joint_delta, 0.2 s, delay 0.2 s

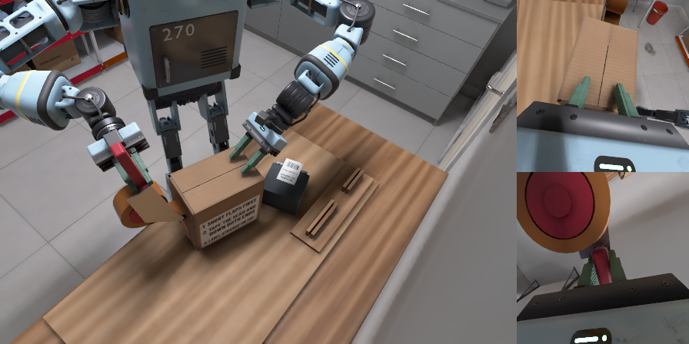R joints 60 71 -64 128 3 -47 -90, 521 -295 317, 96 15 -24, -10 97 20, 22. L joints 96 26 -102 92 109 -33 -30, 482 -45 220, 9 -72 -68, -99 -11 0, 45. Torso joints 513. Base. Camera 1008 -331 938, -52 34 -78, 46 88 8

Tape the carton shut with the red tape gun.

R507497502502515502500478 L498495490494492499501500 B500500500
